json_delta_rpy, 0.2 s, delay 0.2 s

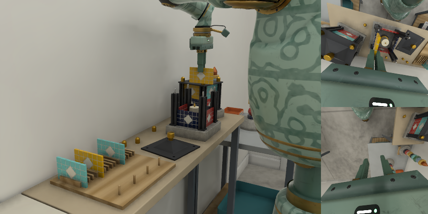R 361 -347 372, 1 0 -100, 78 62 1, 34. L 504 -31 236, -1 -1 -100, -47 88 0, 5. Base. Camera -383 701 379, 82 -51 -25, -53 -85 0

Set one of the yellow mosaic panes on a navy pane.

{"left": {"position": {"x": -0.4, "y": 0.2, "z": -4.7}, "grip": 0.00}}
